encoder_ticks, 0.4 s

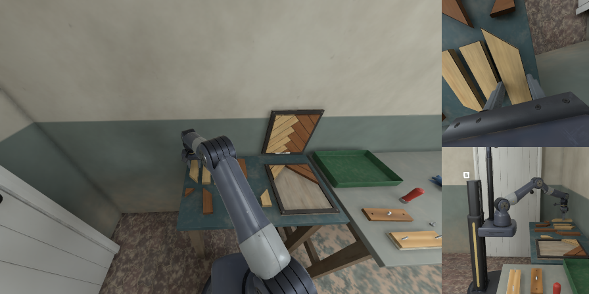R joints -27 68 41 0 71 -154, 628 286 57, 0 0 -100, -1 100 0, 49. Torso joints 500. Base. Camera 26 151 733, 75 -3 -66, -4 -100 0
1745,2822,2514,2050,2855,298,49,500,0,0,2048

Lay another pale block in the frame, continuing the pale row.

1804,2728,2651,2048,2812,304,37,500,0,0,2048
